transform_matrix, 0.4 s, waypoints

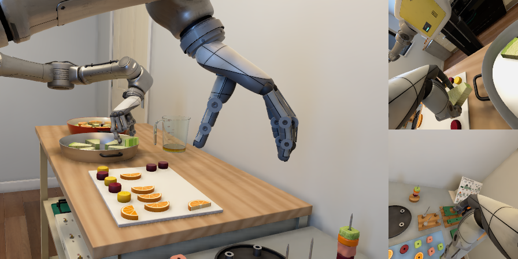R 502 -663 272, 0 0 -100, 71 -71 0, 104, tips 9 -10 133, 25 112 135, 7 113 135, -11 113 131. L 585 94 108, 12 -25 -96, 90 43 0, 24, tips 14 -23 134, 16 -78 135, 7 -48 68, -12 -46 60. Base. Camera 187 -1065 385, 49 85 -19, 87 -49 7
right matrix: 0.705 0.709 0.002 0.502 0.709 -0.705 0.004 -0.663 0.004 -0.002 -1.000 0.272; gripper: 0.104; thumb: 0.009 -0.010 0.133; index: 0.025 0.112 0.135; middle: 0.007 0.113 0.135; ring: -0.011 0.113 0.131
left matrix: -0.413 0.903 0.120 0.585 0.869 0.430 -0.246 0.094 -0.274 0.003 -0.962 0.108; gripper: 0.024; thumb: 0.014 -0.023 0.134; index: 0.016 -0.078 0.135; middle: 0.007 -0.048 0.068; ring: -0.012 -0.046 0.060
base: 0.000 0.000 0.000

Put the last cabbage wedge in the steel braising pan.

right matrix: 0.706 0.709 0.001 0.502 0.709 -0.706 0.003 -0.663 0.003 -0.002 -1.000 0.272
left matrix: -0.054 0.998 0.016 0.556 0.964 0.056 -0.260 0.222 -0.261 0.001 -0.965 0.088; gripper: 0.009; thumb: 0.013 -0.034 0.132; index: 0.017 -0.068 0.133
